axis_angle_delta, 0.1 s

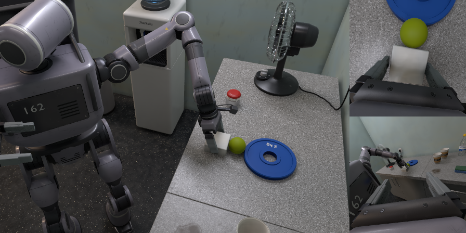R 314 -75 281, 20 97 -15, 97 -22 -12, 94. L 348 529 34, 24 21 -95, 70 -71 2, 94. Camera 989 41 888, -66 32 -68, 44 90 0

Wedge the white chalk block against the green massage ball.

right position: 0.0 0.0 0.0
left position: -0.4 -0.3 1.4
